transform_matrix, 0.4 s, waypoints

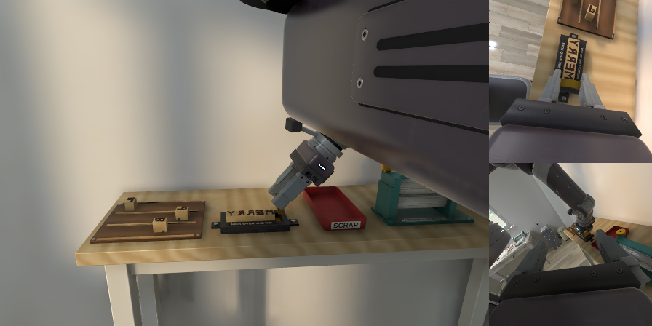R 289 -181 1045, 45 89 -7, 83 -45 -33, 94. L 456 119 864, 10 64 -76, 99 -7 7, 37. Base. Camera -119 276 1119, 95 -14 -29, -15 -99 -1
right matrix: 0.326 0.831 0.450 0.289 -0.091 -0.446 0.890 -0.181 0.941 -0.331 -0.070 1.045; gripper: 0.094
left matrix: 0.009 0.995 0.102 0.456 0.764 -0.072 0.641 0.119 0.645 0.072 -0.760 0.864; gripper: 0.037
base: 0.000 0.000 0.000

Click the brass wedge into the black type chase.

right matrix: 0.325 0.832 0.450 0.289 -0.090 -0.447 0.890 -0.181 0.941 -0.330 -0.070 1.045
left matrix: 0.009 0.995 0.102 0.456 0.766 -0.072 0.638 0.119 0.642 0.072 -0.763 0.857; gripper: 0.000
